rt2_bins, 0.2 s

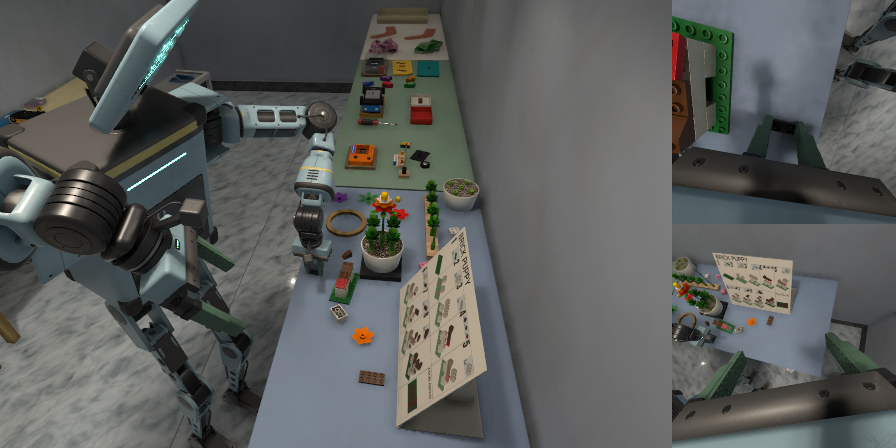R 529 -245 1323, 40 41 -82, 71 -70 0, 110. L 320 273 801, 0 0 -100, -98 -20 0, 31. Base. Camera 855 -510 1753, -39 67 -63, 88 47 -3

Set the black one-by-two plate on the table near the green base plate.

0 128 128 128 128 128 128 0 128 128 127 128 128 128 255 128 128 128
